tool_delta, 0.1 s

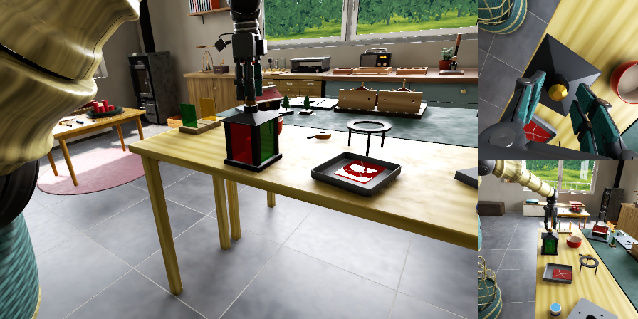R 20 128 784, 0 100 0, 37 0 93, 49. Camera 334, -3 38 92, 100 7 0

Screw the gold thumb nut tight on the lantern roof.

R500500466500500500500
